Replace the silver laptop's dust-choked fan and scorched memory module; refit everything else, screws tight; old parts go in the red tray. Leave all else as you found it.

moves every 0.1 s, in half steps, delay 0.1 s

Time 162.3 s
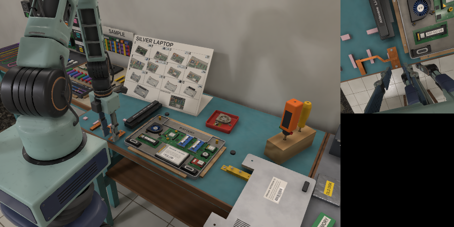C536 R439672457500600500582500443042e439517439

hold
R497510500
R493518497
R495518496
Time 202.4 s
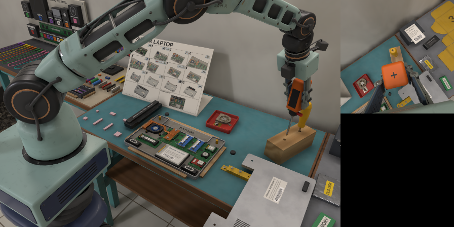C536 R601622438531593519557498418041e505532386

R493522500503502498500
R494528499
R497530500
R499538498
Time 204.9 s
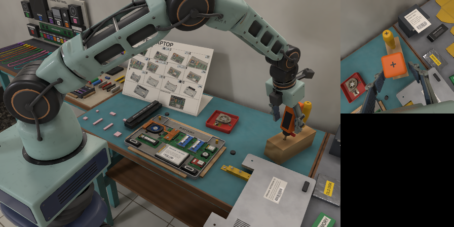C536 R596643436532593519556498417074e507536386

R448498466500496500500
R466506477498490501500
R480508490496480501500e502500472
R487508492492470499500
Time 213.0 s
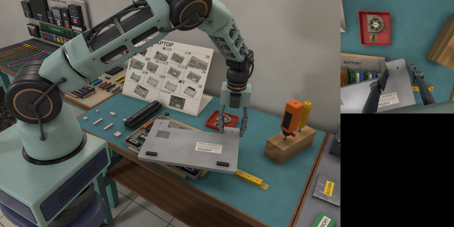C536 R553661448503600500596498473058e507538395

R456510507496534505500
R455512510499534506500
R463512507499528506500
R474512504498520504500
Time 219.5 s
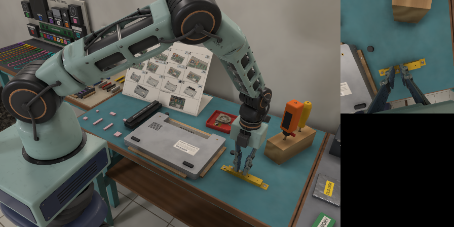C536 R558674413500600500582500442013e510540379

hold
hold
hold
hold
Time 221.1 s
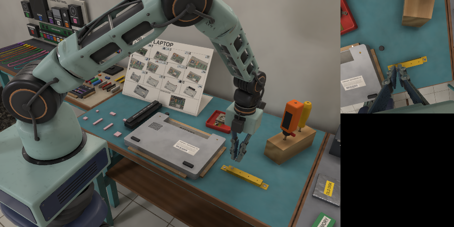C536 R552664419500600500582500442007e505531381

R429500576501500502500
R431500575
R431500575
R429502576
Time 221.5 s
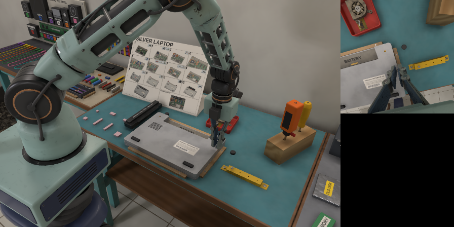C536 R537664436500600500582500442007e501528392

R429502576
R431500575e477496554
R431500575e476500552
R431502575e474502553
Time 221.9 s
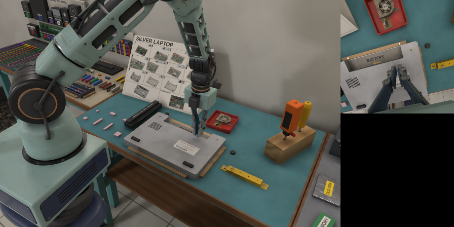C536 R522664452500600500582500442007e495526405

R432500574e472504553
R432500574e470506554
R431500575e469508552
R434500575e469510552
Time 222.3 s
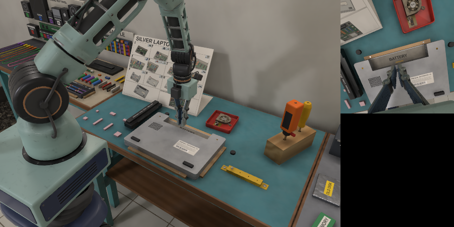C536 R507664469500600500582500442007e488526417

R432502574500500500500e468512551
R435502570
R443500561
R458500545
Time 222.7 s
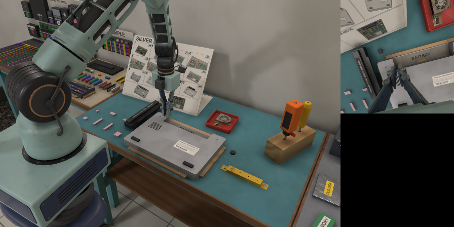C536 R492664485501600500582499442007e481529428

R477500526
R489500513
hold
hold
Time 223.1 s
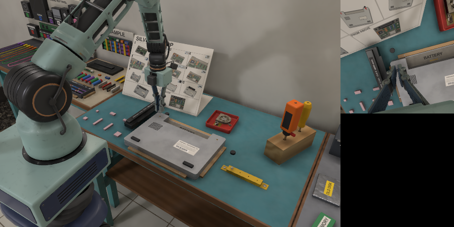C536 R486664492501600500582500442007e477530433

hold
hold
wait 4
R504500499
R506500498
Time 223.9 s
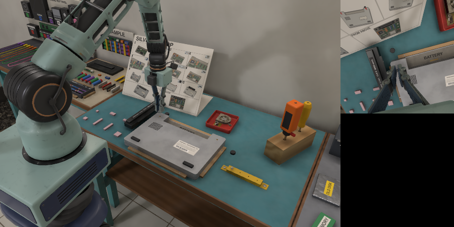C536 R486664492500600500582500442007e478530433

hold
R502500499
hold
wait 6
R500508500498500501500
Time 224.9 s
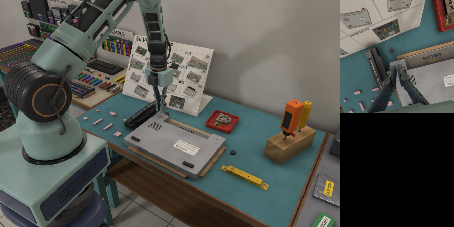C536 R487664491500600500582500442007e478530433

R500514500
R500516500
R500512500
R500506500
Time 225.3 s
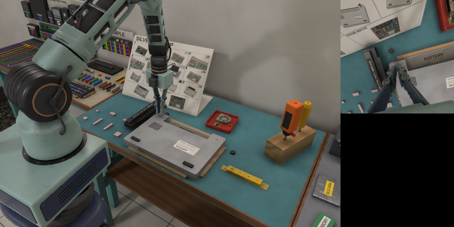C536 R487667491500600499582500442007e479532434

hold
hold
R500502500
R501504502
R501506502
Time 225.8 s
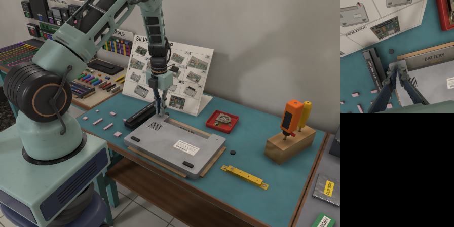C536 R487668491500600500582500442007e479533434

R500506500
R500508500
R499508498
hold
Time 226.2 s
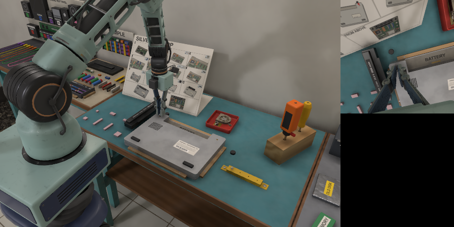C536 R487668492500600500582500442007e479534435

hold
R500506500
R503504500
R501502502
R498502501
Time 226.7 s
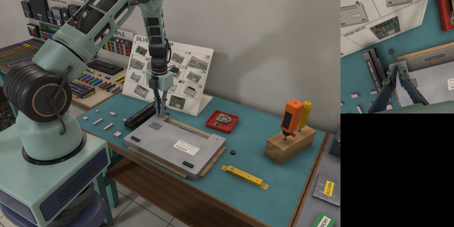C536 R487668492500600500582500442007e479534435

hold
R497502500
hold
hold
R499502498
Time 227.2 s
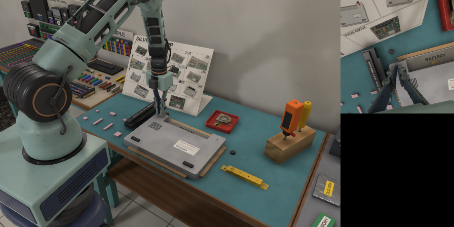C536 R487668492500600500582500442007e479534435

R499502496
hold
R502502496
hold
hold
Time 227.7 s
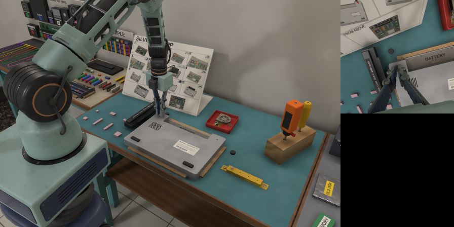C536 R487669491500600500582500442007e479533434

hold
R500504500
R500506500
hold
hold
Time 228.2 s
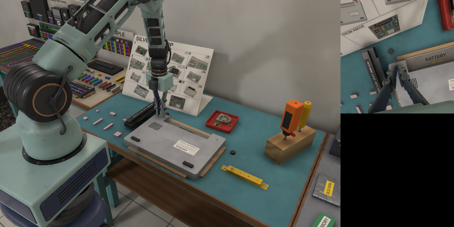C536 R487669491500600500582500442007e479534435

hold
R500502500
R500504500500500500512
R500502500
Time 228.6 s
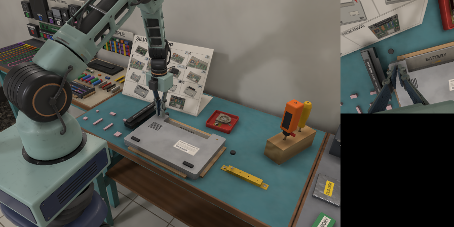C536 R487670491500600500582500442007e479534435

hold
hold
hold
hold
R502484499
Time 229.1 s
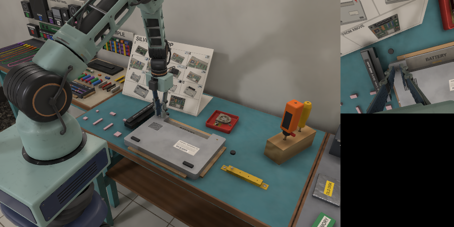C536 R487670491500600500582500442019e479534435

R505468494
R524472472500500500503
R547488446
R564498429
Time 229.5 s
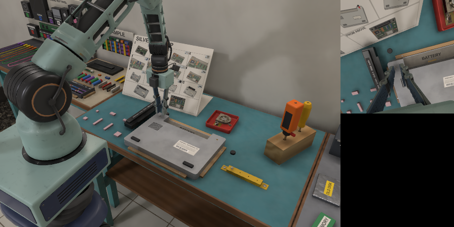C536 R489665489500600500582500442020e479530432

R568498423e542488442
R570500422
R568500423
R571500421500500500500
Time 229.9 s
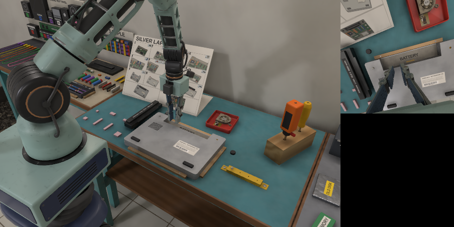C536 R503665472500600500582500442023e487527420

R570500419
R568500423
R568500423
R568500421
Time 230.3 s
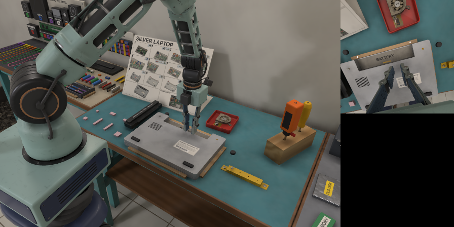C536 R519665455500600500582500442023e494526407

R570500419
R570500422
R570500422
R568500421e524514438
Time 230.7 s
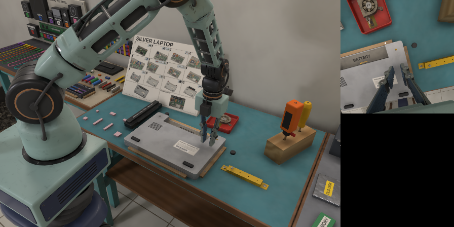C536 R534665438499600500582501442023e500527395

R568502423
R559508435
R547514449
R526520468
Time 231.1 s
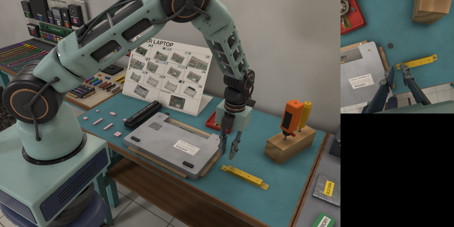C536 R548665421499600500582501442023e505531382

R512524486
R502516499
hold
hold
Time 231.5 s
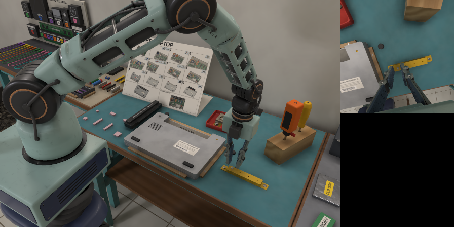C536 R552670417499600500582501442023e508535380

hold
hold
R500508500502500499500
R502518499
R500520497
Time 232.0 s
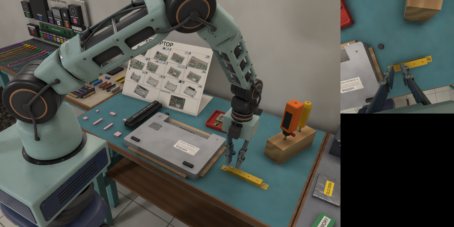C536 R552670417500600500582500442023e508535381

R500516500
R500510500
hold
hold
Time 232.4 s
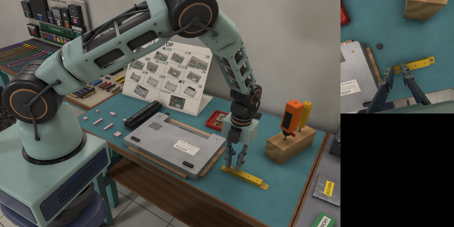C536 R552673417500600500582500442023e509537381

R500500500499500498477
hold
hold
hold
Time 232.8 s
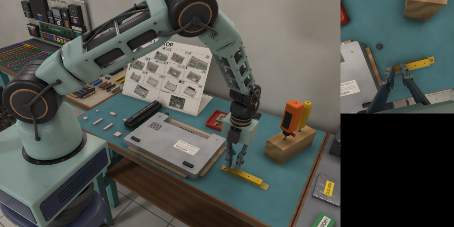C536 R552674417501600500582499442014e509537382

hold
hold
hold
R500496500
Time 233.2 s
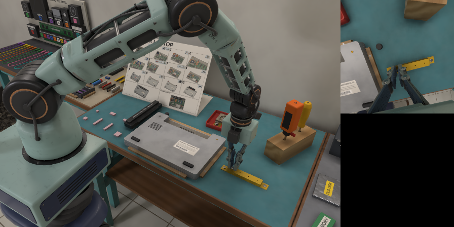C536 R552674417500600500582499442008e509537382

R500492500
hold
hold
hold
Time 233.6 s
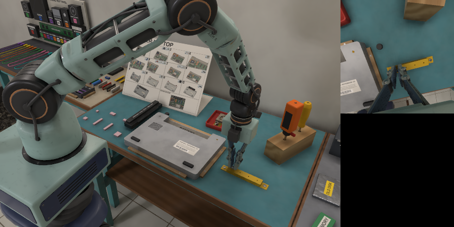C536 R552672417501600500582499442007e508536381

R498484501
R499466506
R497458517
R492462530501500502500
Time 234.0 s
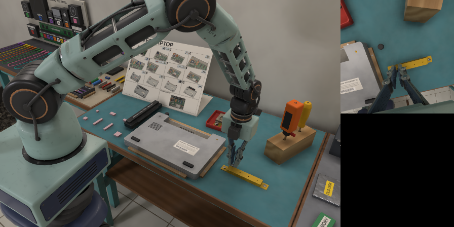C536 R552670417501600500582499442007e507534381

R485478558
R480494579
R478502592
R478502592e497514554
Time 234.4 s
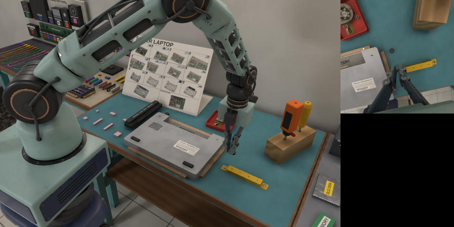C536 R550664427500600501582500442007e505532387

R478502585e496516550
R481502573e496514542
R486500552
R492500530
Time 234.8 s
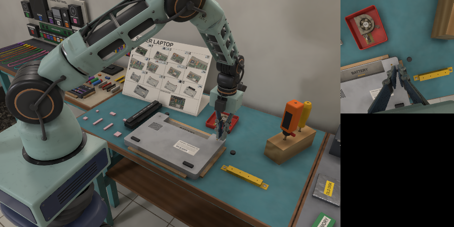C536 R545664448500600500582500442007e504535398

R498500514
hold
hold
hold
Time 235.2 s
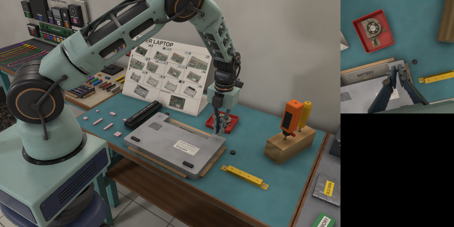C536 R544664452500600501582500442007e503536401

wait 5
R500508500
R500514500498502501500
R500516500
R500512500
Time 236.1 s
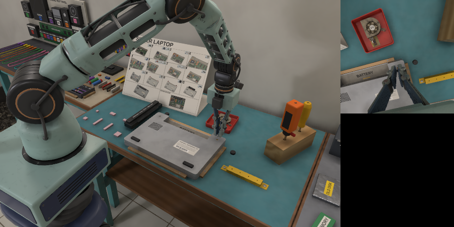C536 R544666452500600500581500442007e504537401

R500506500
R500502500
hold
hold
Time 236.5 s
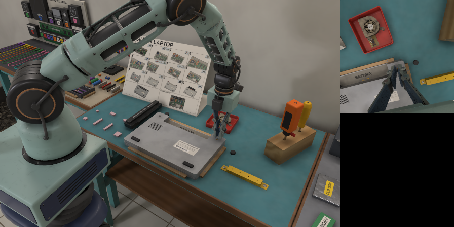C536 R544667452500600500581500442007e504538402

R500502500
hold
R500504500
R500508500
R500508500
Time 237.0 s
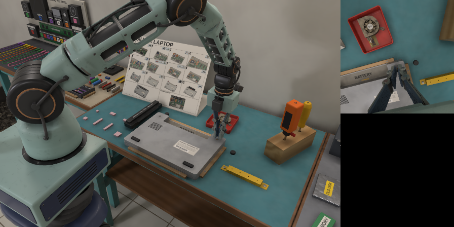C536 R544668452500600500581500442007e505538402

R500508500
hold
hold
hold
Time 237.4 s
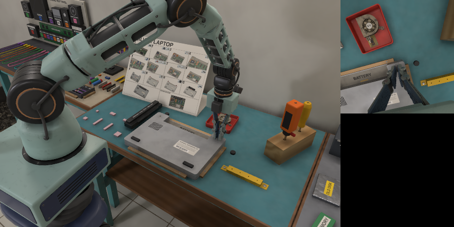C536 R544669452500600500581500442007e505539403

hold
hold
R500502500500500500513
hold
hold
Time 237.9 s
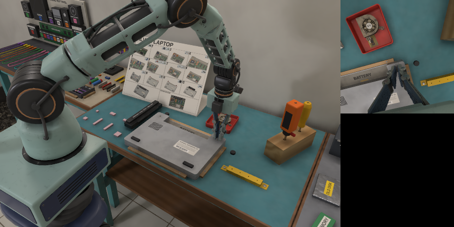C536 R544669452500600500581500442007e505539402

hold
hold
hold
hold
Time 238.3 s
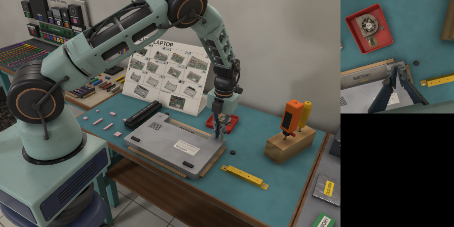C536 R544670452500600500581500442008e505539402

hold
hold
hold
R502486499500500500540
R508468497500500497540
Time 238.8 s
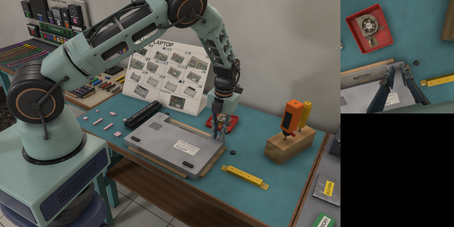C536 R544670452500600500581500442020e505539402

R525450484504506495540
R543440471507512493540
R556436464510514490532
R562432463512514489500
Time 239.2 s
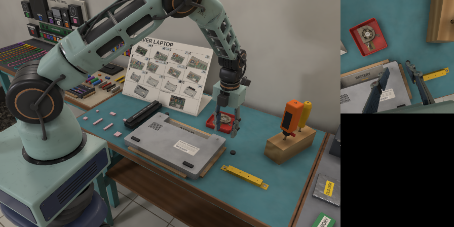C536 R550658447505600503578499437063e503533398

R561430461512516489500
R563430457512516489500
R562430460512516489500e488472449
R565428460512516489500e488476452
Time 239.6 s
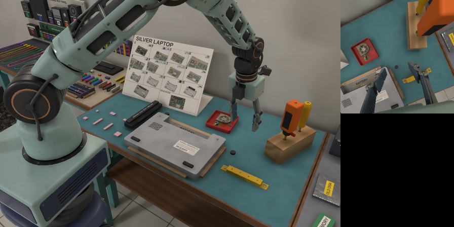C536 R564643439514598511570498429074e499524387

R564428459509516489500e485478459
R562432463509516489500e485480466
R560436471512516489500
R561444483510514490500
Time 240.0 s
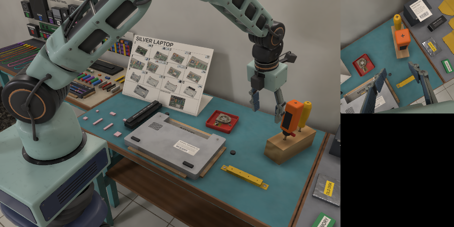C536 R577627430524596517560499420074e497519378

R560456501505508494500
R558466515
R544480520
R527488517
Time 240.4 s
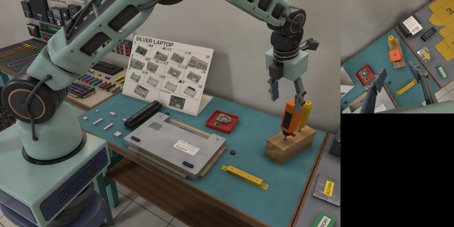C536 R588619430528594519556500417074e498521377

R511496509
hold
hold
hold
hold
